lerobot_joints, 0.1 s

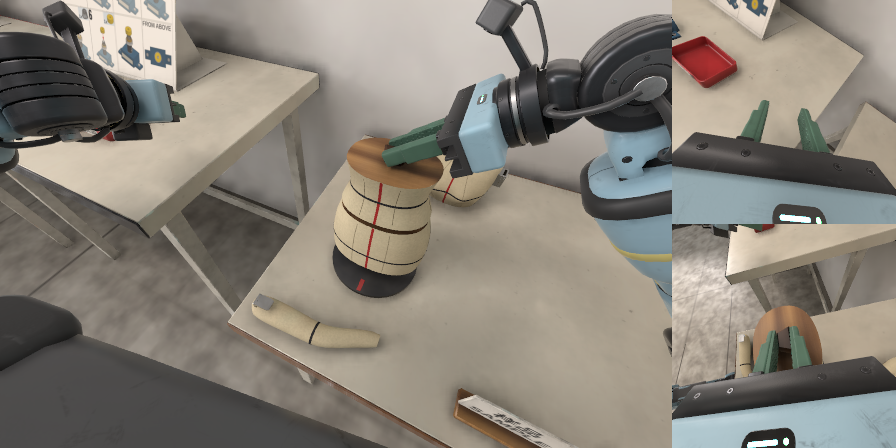R joints 97 19 -41 106 -100 79 -10, 524 30 266, 13 79 -60, 99 -16 0, 18. L joints 142 79 -101 131 -138 79 79, 546 416 246, 76 33 -56, 39 -92 -1, 42. Torso joints 286. Base. Head 17 51. Camera 223 22 480, 60 18 -78, 29 -96 0
{"right_j1.pos": 97.3, "right_j2.pos": 19.0, "right_j3.pos": -41.2, "right_j4.pos": 105.7, "right_j5.pos": -99.9, "right_j6.pos": 79.2, "right_j7.pos": -10.1, "right_grip.pos": 16, "left_j1.pos": 142.1, "left_j2.pos": 78.5, "left_j3.pos": -100.6, "left_j4.pos": 131.0, "left_j5.pos": -137.9, "left_j6.pos": 79.5, "left_j7.pos": 79.1, "left_grip.pos": 38, "t1.pos": 285.5, "forward.pos": 0.0, "left.pos": 0.0, "turn_left.pos": 0.0, "pan.pos": 16.7, "tilt.pos": 51.4}

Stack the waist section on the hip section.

{"right_j1.pos": 96.5, "right_j2.pos": 19.3, "right_j3.pos": -41.4, "right_j4.pos": 106.0, "right_j5.pos": -100.1, "right_j6.pos": 78.8, "right_j7.pos": -10.5, "right_grip.pos": 0, "left_j1.pos": 142.1, "left_j2.pos": 78.5, "left_j3.pos": -100.6, "left_j4.pos": 131.0, "left_j5.pos": -137.9, "left_j6.pos": 79.5, "left_j7.pos": 79.1, "left_grip.pos": 38, "t1.pos": 285.6, "forward.pos": 0.0, "left.pos": -0.1, "turn_left.pos": 0.0, "pan.pos": 16.7, "tilt.pos": 51.4}
